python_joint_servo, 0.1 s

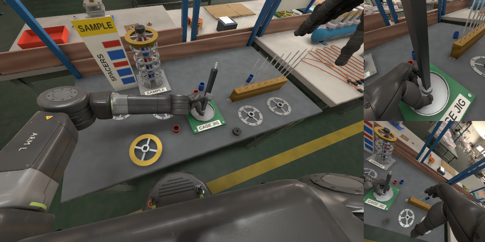R joints 33 108 17 119 109 -86 32, 341 -369 400, -1 2 -100, 100 2 -1, 96, tips 15 -12 123, 21 106 124, 4 106 125, -13 107 122, -28 104 102. L joints 84 6 -101 94 35 -49 106, 452 -194 40, -13 -48 -87, -97 25 0, 27, tips 15 -18 124, 16 -77 126, 6 -43 68, -10 -42 59, -22 -41 54. Torso joints 211. Base. Head -11 53. Camera 123 -16 539, 48 -11 -87, -19 -98 2
right.servo_j([0.579, 1.882, 0.290, 2.072, 1.907, -1.493, 0.560])
right.gripper.move(0.096)
right.move_thumb(0.015, -0.012, 0.123)
right.move_index(0.021, 0.106, 0.124)
right.move_middle(0.004, 0.106, 0.125)
right.move_ring(-0.013, 0.107, 0.122)
right.move_little(-0.028, 0.104, 0.102)
left.servo_j([1.463, 0.101, -1.769, 1.642, 0.610, -0.854, 1.850])
left.gripper.move(0.027)
left.move_thumb(0.015, -0.018, 0.124)
left.move_index(0.016, -0.077, 0.126)
left.move_middle(0.006, -0.043, 0.068)
left.move_ring(-0.010, -0.042, 0.059)
left.move_little(-0.022, -0.041, 0.054)
torso.move(0.211)
base.move(0.000, 0.000, 0.000)
head.move(-0.190, 0.930)

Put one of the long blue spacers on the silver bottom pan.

right.servo_j([0.623, 1.738, 0.215, 2.122, 1.855, -1.495, 0.559])
left.servo_j([1.489, 0.124, -1.756, 1.670, 0.640, -0.863, 1.835])
left.gripper.move(0.028)
left.move_thumb(0.015, -0.017, 0.124)
left.move_index(0.016, -0.078, 0.126)
left.move_middle(0.006, -0.043, 0.072)
left.move_ring(-0.010, -0.041, 0.063)
left.move_little(-0.021, -0.039, 0.057)
